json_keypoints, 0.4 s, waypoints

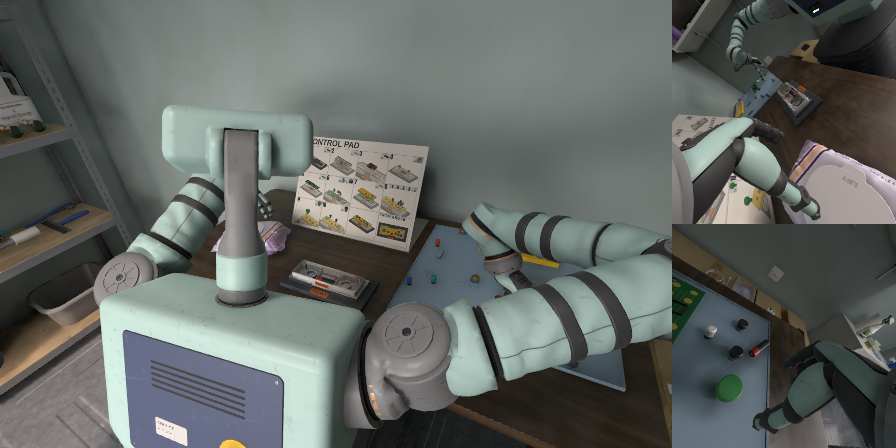R 405 -391 813, 0 1 -100, -68 -74 0, 47, tips 13 -1 105, 13 79 105, 5 37 62. L 583 306 879, 0 0 -100, 13 99 -1, 81, tips 13 10 103, 18 -89 104, 3 -90 105. Base. Camera -127 -263 1342, 78 34 -52, 35 -93 -9
{"right": {"points": [405.2, -391.4, 933.0, 427.4, -366.2, 813.1, 382.4, -415.2, 812.9], "thumb": [12.8, -1.0, 104.6], "index": [12.6, 79.5, 105.3], "middle": [5.0, 36.8, 62.3]}, "left": {"points": [583.4, 306.2, 999.2, 589.8, 355.4, 878.9, 576.2, 255.7, 879.5], "thumb": [12.7, 10.3, 103.3], "index": [17.8, -89.0, 104.3], "middle": [3.4, -89.5, 105.3]}, "base": [0.0, 0.0, 0.000]}

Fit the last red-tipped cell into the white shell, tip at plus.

{"right": {"points": [393.8, -470.0, 915.9, 418.2, -447.9, 795.8, 368.4, -492.2, 796.0], "thumb": [12.8, -0.9, 104.6], "index": [12.6, 80.0, 105.2], "middle": [5.0, 36.9, 61.6]}, "left": {"points": [583.3, 305.7, 999.3, 589.8, 355.1, 879.1, 576.3, 255.4, 879.5]}, "base": [-0.1, 0.0, 0.000]}
